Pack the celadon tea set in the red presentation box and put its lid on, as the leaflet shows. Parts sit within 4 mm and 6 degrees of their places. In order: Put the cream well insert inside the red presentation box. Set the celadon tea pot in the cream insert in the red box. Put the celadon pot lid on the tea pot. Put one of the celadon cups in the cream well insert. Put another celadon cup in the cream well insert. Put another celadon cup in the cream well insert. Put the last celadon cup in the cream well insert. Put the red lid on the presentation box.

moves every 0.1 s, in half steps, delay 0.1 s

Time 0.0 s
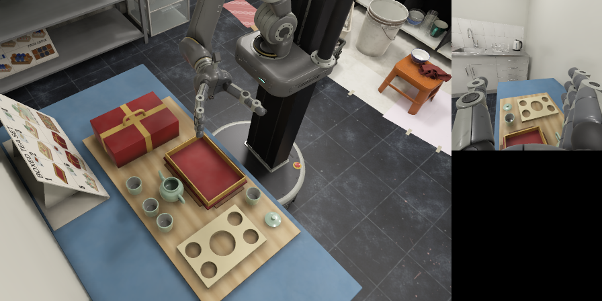C554 R517688413538507408408496461152t500408676i530590678m500590678r470590678e526595505

hold
Ri500503499r500503499
Ri500513494r500513494
Ri500520490r500520490
Ri500528483r500528483
Ri500521485r500521485
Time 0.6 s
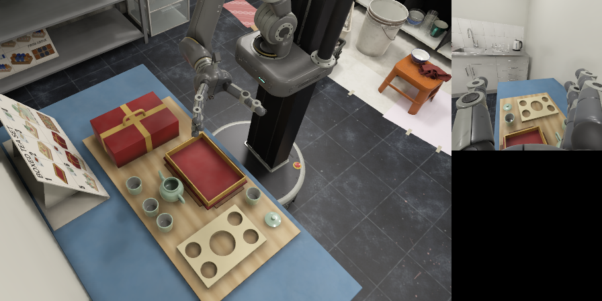C554 R517688413538507408408496461152t500408676i530606671m500590678r470606671e526595505

Ri500511491r500511491
Ri500505496r500505496
hold
Rt500501500i500507494m500499500r500507494
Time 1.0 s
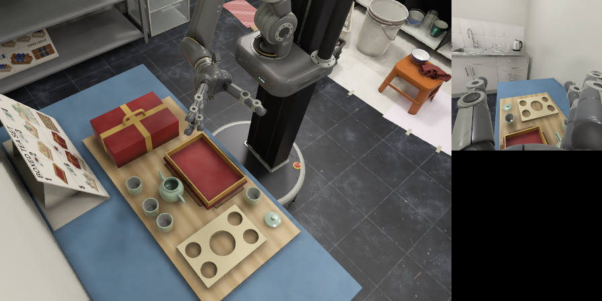C554 R517688413538507408408496461152t500407676i530619662m500590678r470619662e526595505

R502506494506500502500t500509500m500491500
R505518483511502505500t500512500m500488500
R506528474517504507500t500511499m500489499
R507532473521504506500t500509499m500490499
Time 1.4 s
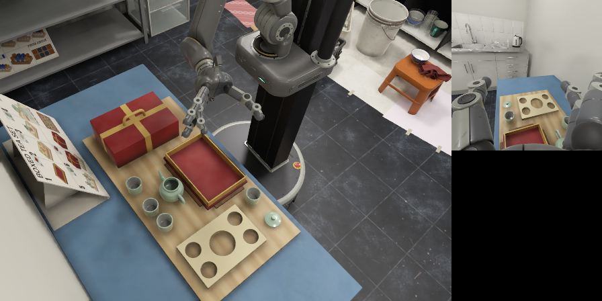C554 R518691410537513408408496462139t500417677i530624657m500580679r470624657e527595505

R507530473523504507500t500507500m500489500
R508530471522504509500t500507500m500488500
R508532471522504509500t500507500m500488500
R508532471522504509500t500507500m500488500
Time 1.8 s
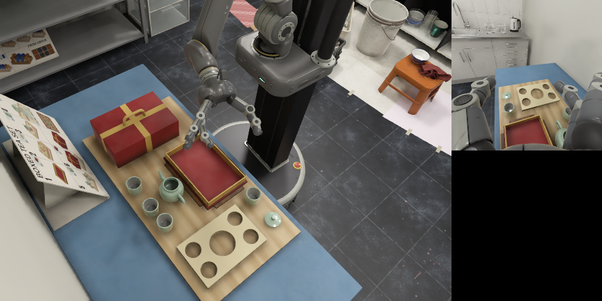C554 R519698403534530411407497463117t500426676i530625657m500566678r470625657e531594503

R509530471522504509500t500508500m500488500
R509530471521504511500t500508499m500488500
R508532471522504509500t500509500m500488500
R508532471522504509500t500509500m500488500
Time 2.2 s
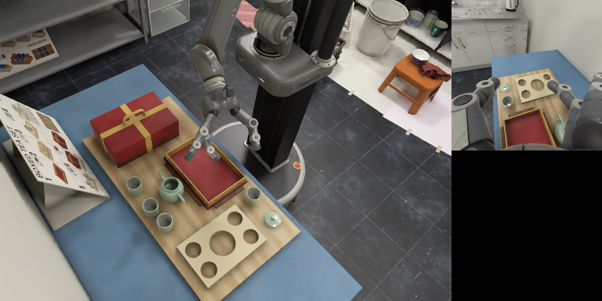C554 R521706397530546416406497465094t500434676i530625657m500551678r470625657e534593501

R508532469522504509500t500510500m500488500
R510532470522504509500t500510500m500488500
R509532471522504509500t500510500m500489500
R508530471522502509500t500509500m500495500
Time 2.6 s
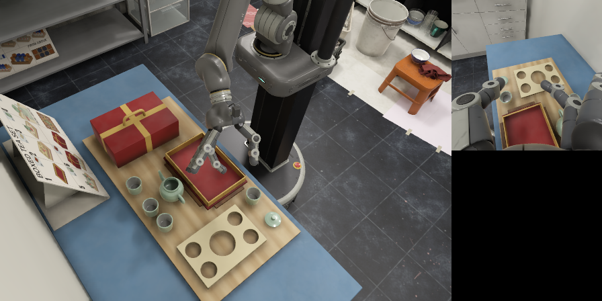C554 R523714390525561425406498467069t500445676i530625657m500537678r470625657e536594497

R508530469522502509500t500511500m500496500
R508532469522504509500t500512500
R508532471520504508500t500512500
R508532471520504508500t500503500m500499500
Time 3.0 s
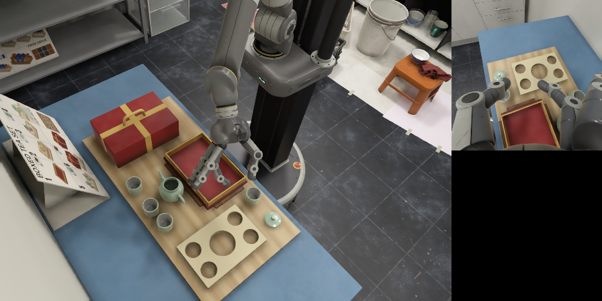C554 R525721384519574435405497469052t500457676i530625657m500532678r470625657e535596491

R508532469522504509500t500505499i500498501m500490498r500498501
R509532467522504509500t500505500i500500499m500499500r500500499
R510532470520504508500i500501499m500502501r500501499
R508534469520504508500t500502500i500502499m500501500r500502499
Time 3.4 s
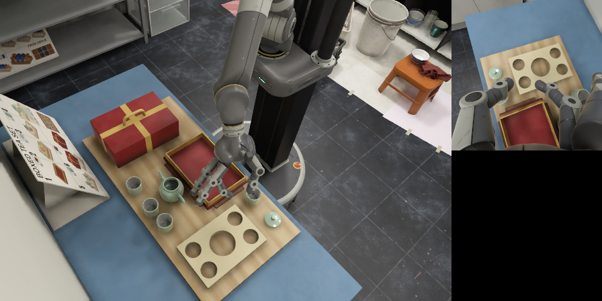C554 R526729377513584448405497470041t500463676i530623658m500528677r470623658e538600480

R508534469522504509500t500502500m500503500
R508534469521504511500t500502500
R508532469520504510500
R508532471520504508500i500501499m500501500r500501499
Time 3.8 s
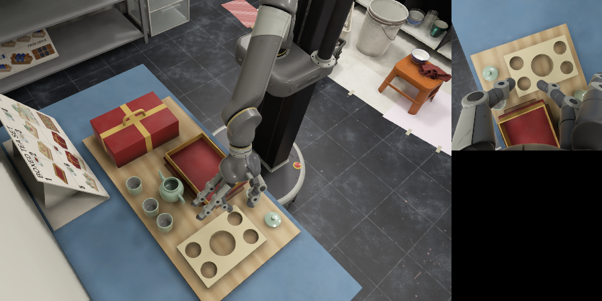C554 R528736370506592462404495472042t500465676i530624658m500531678r470624658e548606467

R508534471522504509500
R508534469521502511500
R509536467520502510500
R508536469520504508500
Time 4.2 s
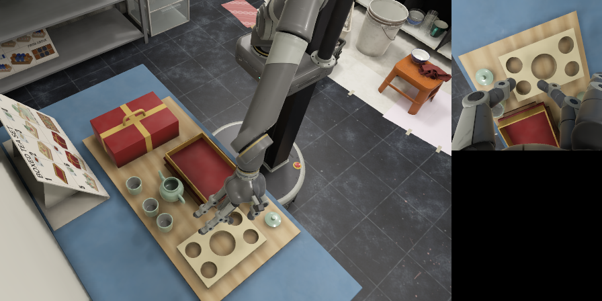C554 R529744363499597477404493473042t500466676i530623658m500532678r470623658e558615454

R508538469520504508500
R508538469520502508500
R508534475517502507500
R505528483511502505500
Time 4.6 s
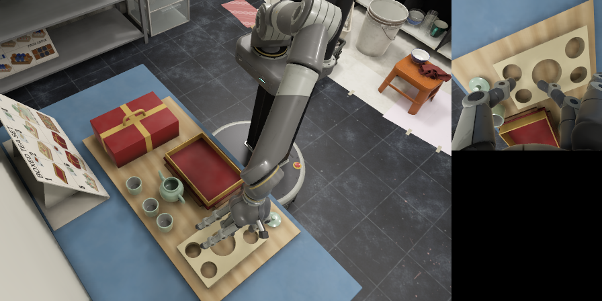C554 R531752357493600493404492474042t500466676i530623658m500532678r470623658e565630442

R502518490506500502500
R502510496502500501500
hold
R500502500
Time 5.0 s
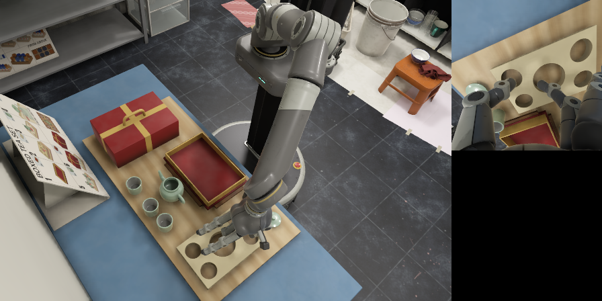C554 R532756355492600498404491475042t500466676i530623658m500532678r470623658e566637437

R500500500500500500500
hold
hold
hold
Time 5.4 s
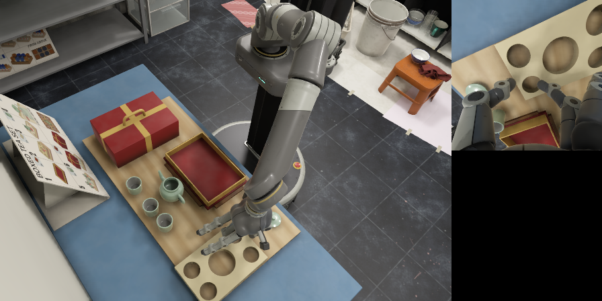C554 R532756355492600498404491475042t500466676i530623658m500532678r470623658e566637437

hold
hold
R497490481
R494482461500498500500
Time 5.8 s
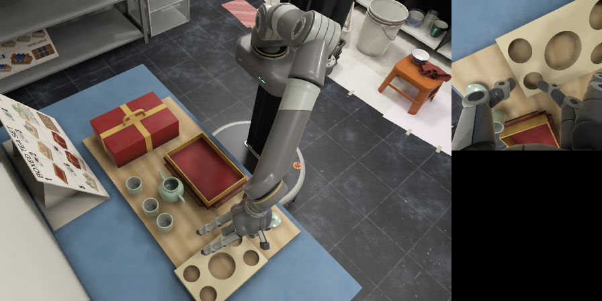C554 R532756355492600498404491475042t500466676i530623658m500532678r470623658e566637437

R494490446
R494502441500498500500
R495510455
R497512475
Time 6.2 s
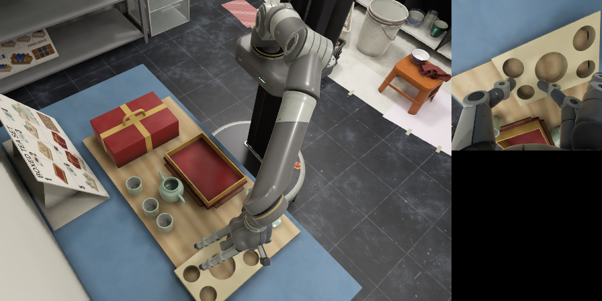C554 R530754343492600498404491473042t500466676i530623658m500532678r470623658e563646432

R499508491
R499504497
hold
R500502500500498500500
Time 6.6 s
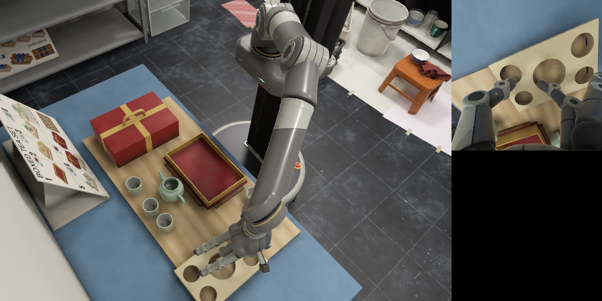C554 R530756341492600498404491473042t500466676i530623658m500532678r470623658e562651430

hold
hold
R498516495500502500500
R498530488t500504499i500500499m500495499r500500499
